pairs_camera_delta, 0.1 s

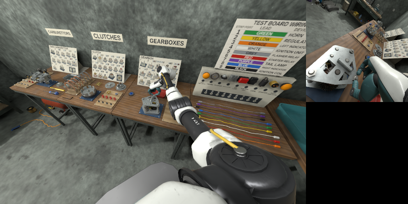R 10 -57 849, 1 69 72, -99 -10 11, 9, tips 19 30 107, 18 63 109, 7 45 63, -10 43 56, -22 42 51. Base. Head -29 46. Camera 688, 0 -69 -72

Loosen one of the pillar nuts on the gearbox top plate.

position x=-2 y=-10 z=-13 rotation rx=-0.1 ry=+1.0 rz=+1.1 grip=+10 thumb thumb_x=-1 thumb_y=-6 thumb_z=+1 index index_x=-1 index_y=+7 index_z=-1 middle middle_x=+0 middle_y=-1 middle_z=+6 ring ring_x=+0 ring_y=-2 ring_z=+4 little little_x=+1 little_y=-2 little_z=+5 | base forward=+0 left=+0 turn_left=+0.0
